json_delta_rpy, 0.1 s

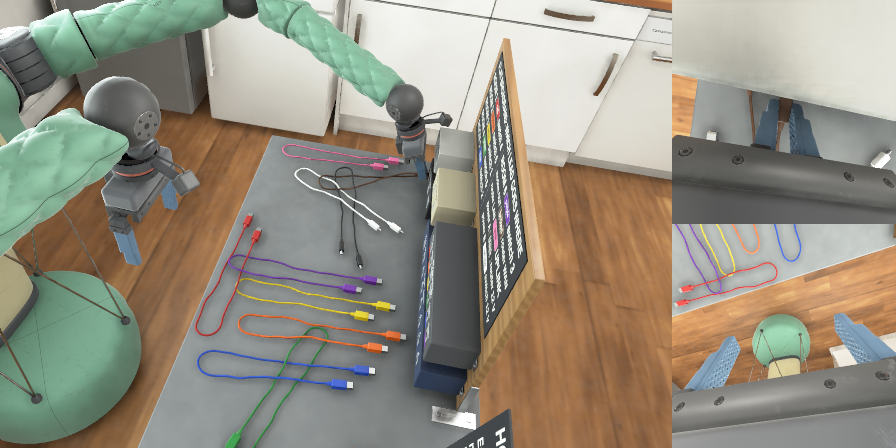R 619 -168 309, 0 0 -100, 0 -100 0, 110. L 1024 416 54, 39 2 -92, 6 -100 0, 14. Camera 968 -636 902, -10 68 -72, 97 23 8

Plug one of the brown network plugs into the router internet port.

{"right": {"position": {"x": 0.0, "y": -0.1, "z": 0.0}}, "left": {"position": {"x": -2.9, "y": -0.7, "z": -0.5}, "grip": 0.00}}
